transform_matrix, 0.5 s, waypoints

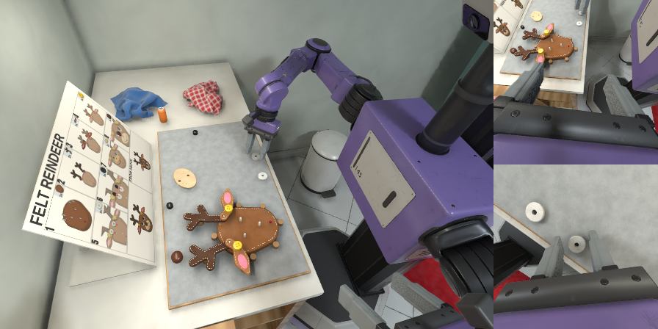R 377 -233 40, 19 25 -95, 78 -62 -1, 40. L 302 254 239, 17 -82 -55, -98 -9 -18, 94. Base. Camera 539 332 661, -15 -63 -76, -98 17 6
right matrix: 0.590 0.785 0.191 0.377 0.742 -0.620 0.254 -0.233 0.318 -0.008 -0.948 0.040; gripper: 0.040
left matrix: -0.100 -0.980 0.173 0.302 -0.573 -0.085 -0.815 0.254 0.814 -0.180 -0.553 0.239; gripper: 0.094
base: 0.000 0.000 0.000

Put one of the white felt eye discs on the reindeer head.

right matrix: 0.594 0.780 0.195 0.377 0.740 -0.625 0.249 -0.233 0.316 -0.003 -0.949 0.028; gripper: 0.039
left matrix: -0.100 -0.980 0.173 0.303 -0.573 -0.085 -0.815 0.254 0.814 -0.180 -0.553 0.239
